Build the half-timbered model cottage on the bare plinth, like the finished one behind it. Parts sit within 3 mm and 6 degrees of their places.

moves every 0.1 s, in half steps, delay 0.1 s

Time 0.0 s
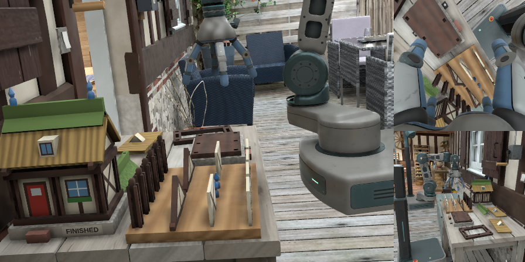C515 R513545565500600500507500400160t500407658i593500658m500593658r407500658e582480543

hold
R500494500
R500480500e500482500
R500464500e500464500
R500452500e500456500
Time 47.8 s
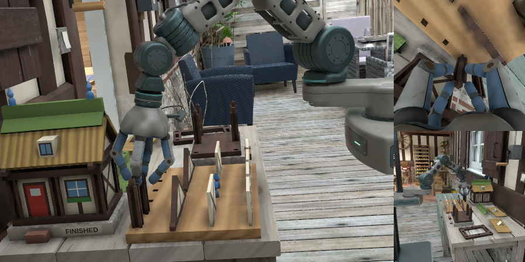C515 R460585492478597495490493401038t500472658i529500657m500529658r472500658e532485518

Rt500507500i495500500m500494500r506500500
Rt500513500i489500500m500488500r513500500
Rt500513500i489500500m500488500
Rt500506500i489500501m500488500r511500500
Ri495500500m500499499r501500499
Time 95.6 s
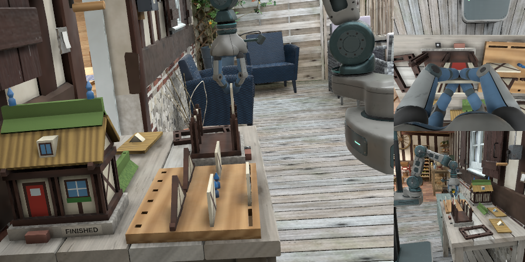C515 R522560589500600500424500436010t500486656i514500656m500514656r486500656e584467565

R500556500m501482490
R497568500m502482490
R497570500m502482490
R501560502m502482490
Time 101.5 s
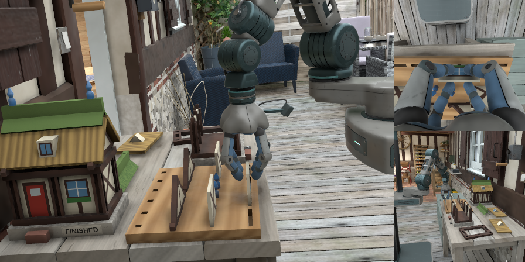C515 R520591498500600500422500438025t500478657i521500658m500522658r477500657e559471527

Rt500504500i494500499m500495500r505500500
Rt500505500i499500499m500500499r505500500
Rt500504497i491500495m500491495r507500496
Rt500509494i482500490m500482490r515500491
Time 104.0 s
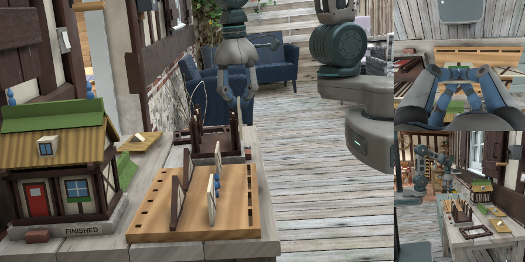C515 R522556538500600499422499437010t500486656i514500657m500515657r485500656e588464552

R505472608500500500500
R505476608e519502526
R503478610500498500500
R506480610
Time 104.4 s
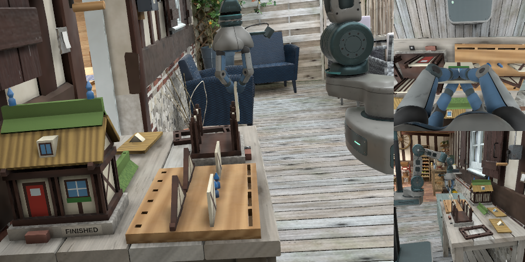C515 R523551558500600499422499437010t500486656i514500657m500515657r485500656e591464556

R503482610
R504486611
R506488613
R504490611501498502500
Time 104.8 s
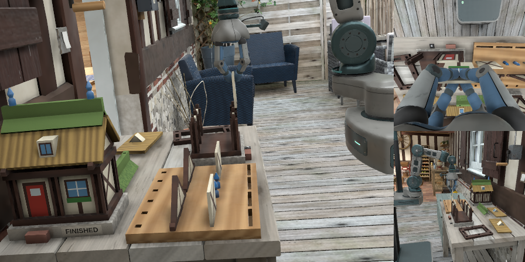C515 R524547585500600498423499436010t500486656i514500657m500515657r485500656e590465563

R503494610
R503504607
R504512596
R503522566
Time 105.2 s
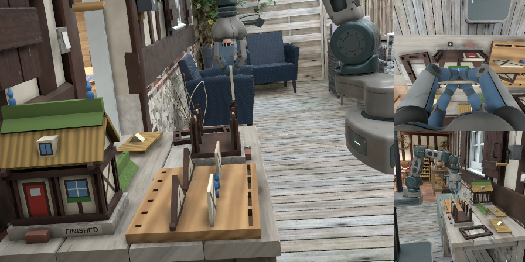C515 R524548608499600498424498435010t500486656i514500657m500515657r485500656e585468571

R501528533
R499520508t500511494i479501487r520501488
R498506501
hold
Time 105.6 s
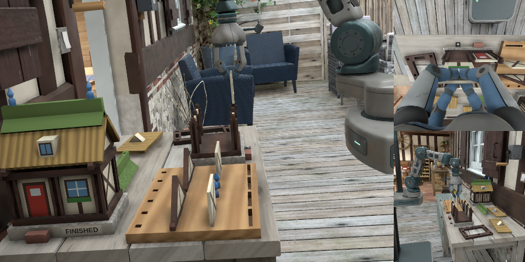C515 R525551613499600499424499436010t500486656i514500657m500515657r485500656e583470574

hold
R499510498i479501487m501478487r520501488
R497520500501498502500i479501487m501478487r520501488
R497524500i479501487m501478487r520501488
R499526498i479501487m501478487r520501488
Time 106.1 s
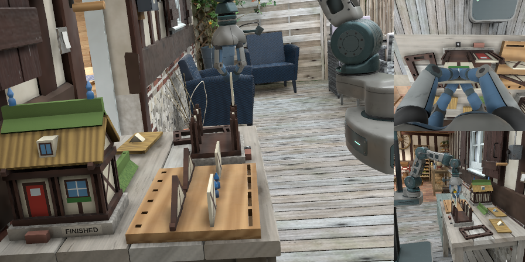C515 R524554613499600499424498435010t500486656i514500657m500515657r485500656e583470574

R500526500i479501487m501478487r520501488
R500528500i479501487m501478487r520501488
R500540500i479501487m501478487r520501488
R500556500i479501487m501478487r520501488e489514515
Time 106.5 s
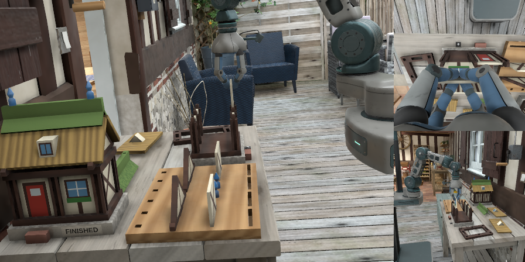C515 R524560612499600499424498435010t500486656i514500657m500515657r485500656e581471575

R501568502i479501488m501478487r520501488e486518517
R501570502i479501488m501478487r520501488e483518517
R499560498i479501488m501478487r520501488
R499546498i479501487m501478487r520501488
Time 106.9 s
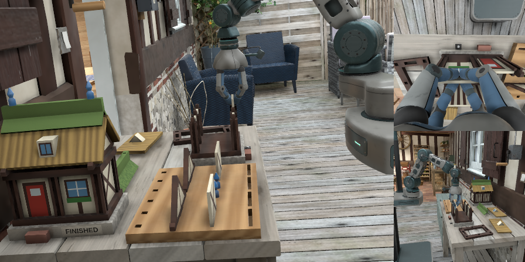C515 R524573613499600499424498435010t500486656i514500657m500515657r485500656e578474578

R500532500i479501487m501478487r520501488
R500522500i479501487m501478487r520501488
Ri479501488m501478487r520501488
R500502500i479502488m501478487r520502488
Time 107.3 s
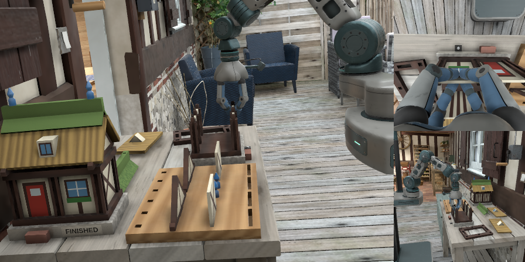C515 R524581613499600499424498435010t500486656i513500657m500515657r485500656e575476580

Ri479502488m501479488r520502488
Ri479502488m501479488r520502488
Rt500508496i484501491m501484491r515501491
Rt500503498i494500497m500494497r505500497
Rt500499500i501500500m500501500r499500500
Rt500497500i503500500m500503500r497500500
R500502500t500495500i505500500m500505500r495500500
Rt500490501i512500500m500510500r490500500
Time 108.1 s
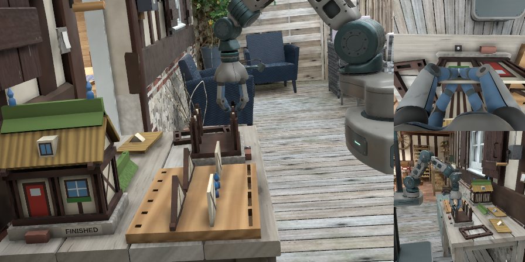C515 R524581613498600499424498435016t500483656i517500657m500518657r482500656e575476580

Rt500488501i512500500m500511500r489500501
Rt500494501i508500500m500506500r494500501
R500496500i502500500
R500480500
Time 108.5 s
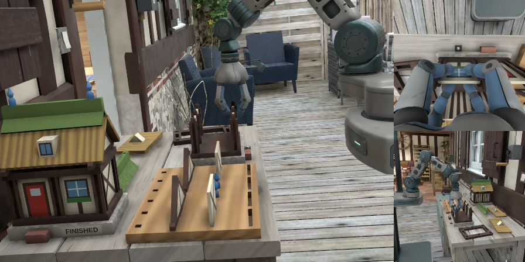C515 R524581613498600499424498435035t500473657i527500657m500527657r473500657e575476580

R499464496r501500500
R496448483
R490442464t500498500i502500500m500502500r498500500
R482448435502502499500
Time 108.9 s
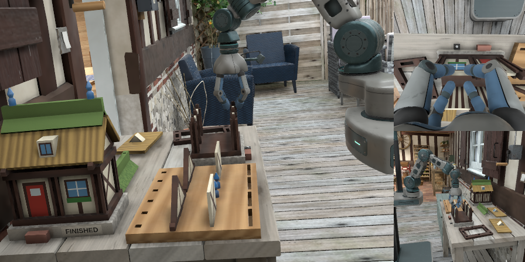C515 R523571609498600499424498435034t500474657i526500657m500527657r474500657e579472576

R475462411t500498500
R471472397
R471478394499502498500
R471486394
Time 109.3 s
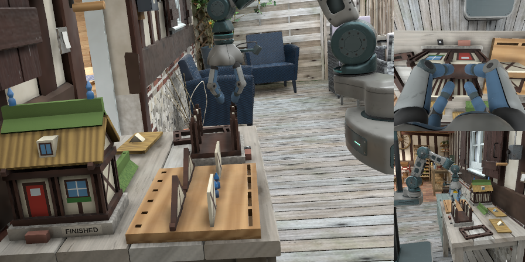C515 R518565591499600500423499436037t500472657i528500657m500528657r472500657e580469568

R471496394
R471506394500502500500
R469514395e476502471
R471524397e467506473
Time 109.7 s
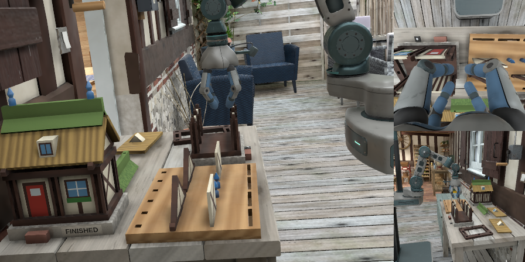C515 R512565568499600501422500437038t500472657i528500657m500528657r472500657e578467560

R472536401499500498500e460508471
R475554414
R479568431500502500500
R489564459
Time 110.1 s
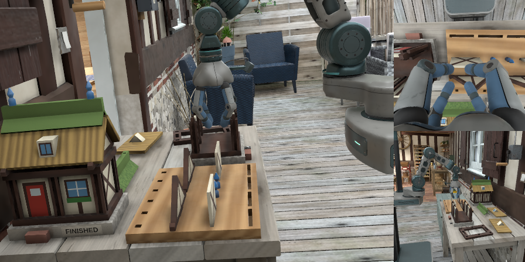C515 R506576547500600501422501438038t500472657i528500657m500528657r472500657e566470551

R496548483498500501500
R500524497
hold
R500500500
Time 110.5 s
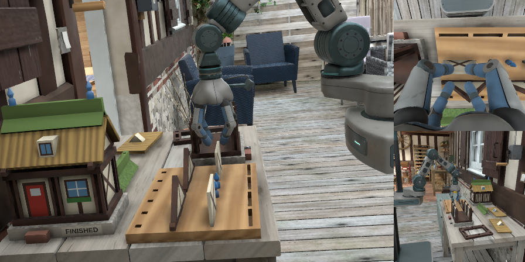C515 R506583544500600501422500438038t500472657i528500657m500528657r472500657e562472550

hold
R500502500
R500516500
R498530501
R498536501
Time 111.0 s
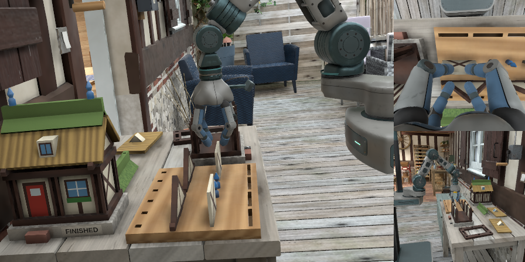C515 R506584544499600500422500438038t500472657i528500657m500528657r472500657e561472550

R500534500498500501500
R500520500
R501506502500500500500
hold
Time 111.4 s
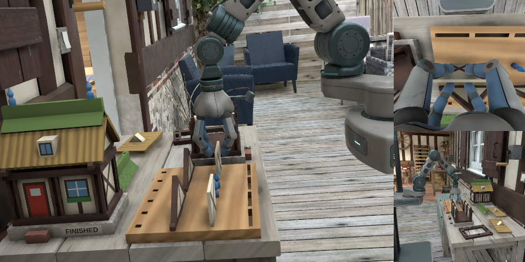C515 R506591544499600500422499438038t500472657i528500657m500528657r472500657e557475550

Rt500505500i495500500m500495500r506500500
Rt500511500i489500500m500489500r512500500
Rt500511500i489500500r512500500
Rt500512500i488500500m500489500r512500500
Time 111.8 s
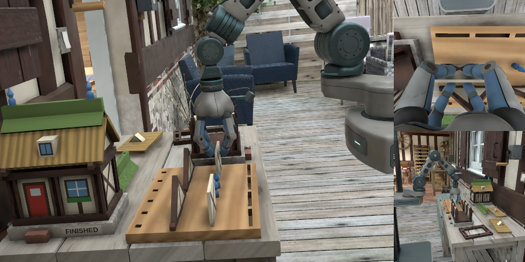C515 R506590545500600500422500438025t500479657i522500657m500523657r478500658e557475550

Rt500502499i497500499m500497499r503500499
Rt500506497i491500495m500491496r510500495
Rt500510493i484500490m500484490r518500489
Rt500513492i480500488m500480488r522500487
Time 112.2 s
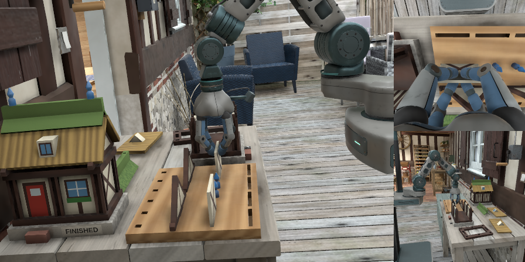C515 R506590545500600500422500438012t500485656i515500656m500516656r485500657e557475550

R500498500t500512493m500482489r520500488
R500484500t500511494i482500490m500483490
R500468500
R500462500
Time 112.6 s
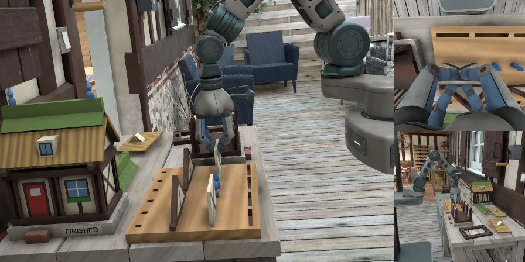C515 R506587545499600500422499438010t500486655i514500655m500515655r486500656e559473550

R500464500i483500490
R500478500
R500492500
hold
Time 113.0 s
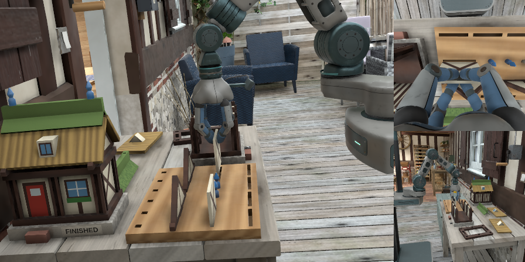C515 R506582545499600500422499438010t500486655i514500655m500515655r486500656e562472550

hold
R501482502
R501460507500504500500
R502434522500512500500
R504418539500522500500
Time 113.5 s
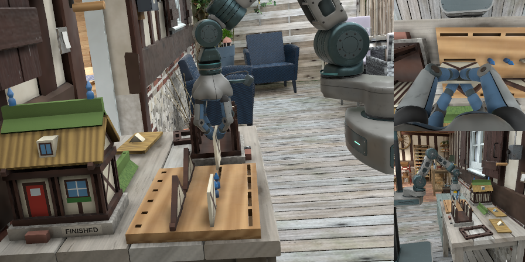C515 R506577546499600500420499440010t500486655i514500655m500515655r486500656e567469552

R504414554500530500500
R504422564499534498500
R504432570500538497500
R504440570502538499500
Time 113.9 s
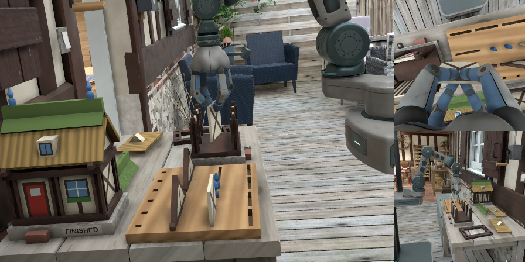C515 R507561556499600500410499456010t500486655i514500655m500515655r486500656e573467555

R505448569500538500500
R505454569500538500500
R504460570502538499500
R503466568502538499500
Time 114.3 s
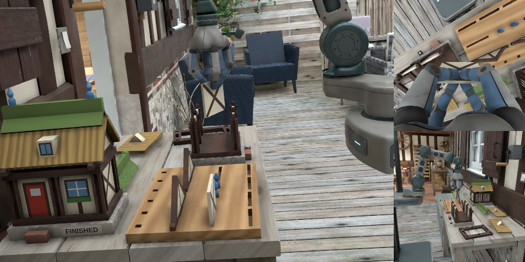C515 R508548573500600500401500486010t500486655i514500655m500515655r486500656e577466559

R505472569502538499500e498506523
R505478569501536502500
R505484569501536502500
R503488568500538500500i483499491m499483491r520499488
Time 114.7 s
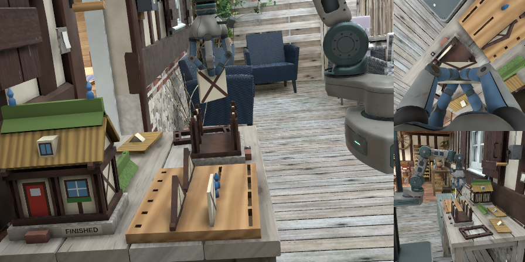C515 R509542588499600500401499514010t500486655i514500655m500515655r486500656e576468564

R503492568502538499500
R505498569503538500500
R506502566501538502500i483499490m499483490r520499488
R505508569501538502500
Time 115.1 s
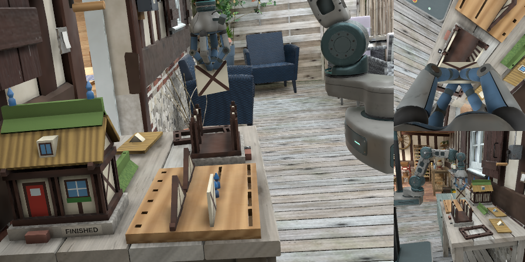C515 R509541601500600501408500538010t500486655i514500656m500515656r486500656e573469567

R504512570500536500500
R503518568500536500500i483499490m499483490r520499488
R504526567503536500500i483499490m499483490r520499488
R504534564503536500500i483499490m499483490r520499488
